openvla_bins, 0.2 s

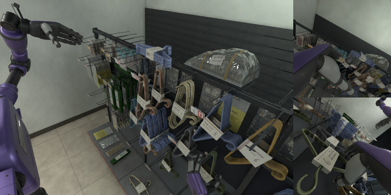R 392 445 1017, 72 -41 56, -68 -55 48, 116, tips 26 11 218, 37 153 219, 7 154 219, -22 153 213, -48 156 191. L -517 -381 1078, 81 58 1, -36 51 -78, 168, tips 26 19 216, 37 -182 218, 7 -183 219, -22 -184 213, -49 -181 180. Camera 2247, 0 -82 -57

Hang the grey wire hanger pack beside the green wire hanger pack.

110 136 117 128 128 128 174 128 128 128 128 128 128 128 128 128 128 128 128 128 128 128 128 128 128 128 128 128 255 128 128 128 128 128 128 128 128 128 128 128 128 128 128 128
